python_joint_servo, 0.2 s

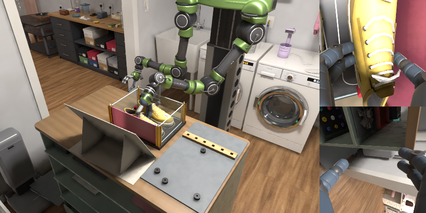R joints 79 -1 98 23 -93 -77, 319 -591 804, 89 0 -45, 45 -2 89, 80, tips 0 -49 146, 12 48 147, -12 48 147. L joints -32 29 83 -38 -64 -139, 690 -55 942, 35 4 -93, 93 12 36, 57, tips 0 39 145, 12 -36 146, -12 -33 146. Torso joints 598. Base. Camera 1461 721 1748, -64 -54 -55, -65 76 0
right.servo_j([1.385, -0.015, 1.709, 0.402, -1.622, -1.339])
right.gripper.move(0.080)
right.move_thumb(0.000, -0.049, 0.146)
right.move_index(0.012, 0.048, 0.147)
right.move_middle(-0.012, 0.048, 0.147)
left.servo_j([-0.564, 0.513, 1.448, -0.666, -1.113, -2.426])
left.gripper.move(0.057)
left.move_thumb(0.000, 0.039, 0.145)
left.move_index(0.012, -0.036, 0.146)
left.move_middle(-0.012, -0.033, 0.146)
torso.move(0.598)
base.move(0.000, 0.000, 0.000)

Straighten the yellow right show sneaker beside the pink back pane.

right.move_index(0.012, 0.049, 0.147)
left.servo_j([-0.573, 0.494, 1.478, -0.663, -1.125, -2.435])
left.gripper.move(0.041)
left.move_thumb(0.000, 0.032, 0.145)
left.move_index(0.012, -0.027, 0.145)
left.move_middle(-0.012, -0.026, 0.145)
